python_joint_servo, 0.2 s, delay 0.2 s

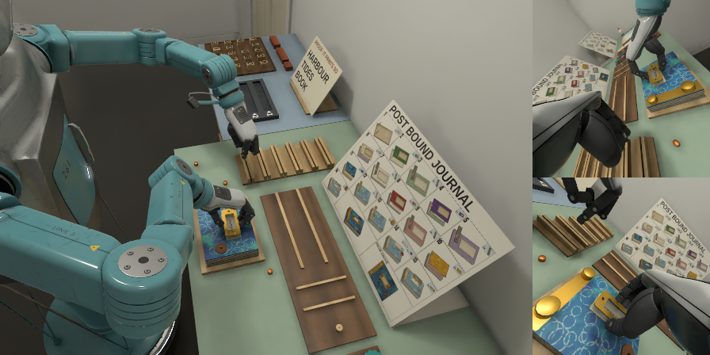R joints 101 40 -112 126 39 -75 99, 472 -141 65, 0 -1 -100, 100 0 0, 32, tips 16 23 124, 21 69 126, 4 69 125. L joints 80 28 -72 92 74 -62 -2, 543 32 106, 0 0 -100, -47 88 0, 0, tips 21 -44 80, 18 -48 125, 6 -44 75. Torso joints 257. Base. Camera 425 -648 781, 17 65 -74, 97 -25 1
right.servo_j([1.768, 0.705, -1.960, 2.204, 0.688, -1.309, 1.721])
right.gripper.move(0.032)
right.move_thumb(0.016, 0.023, 0.124)
right.move_index(0.021, 0.069, 0.126)
right.move_middle(0.004, 0.069, 0.125)
left.servo_j([1.393, 0.485, -1.256, 1.608, 1.288, -1.081, -0.038])
left.gripper.move(0.000)
left.move_thumb(0.021, -0.044, 0.080)
left.move_index(0.018, -0.048, 0.125)
left.move_middle(0.006, -0.044, 0.075)
torso.move(0.257)
base.move(0.000, 0.000, 0.000)

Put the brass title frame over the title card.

right.servo_j([1.751, 0.729, -1.968, 2.210, 0.654, -1.271, 1.710])
right.gripper.move(0.017)
right.move_thumb(0.016, 0.035, 0.122)
right.move_index(0.021, 0.062, 0.124)
right.move_middle(0.004, 0.066, 0.125)
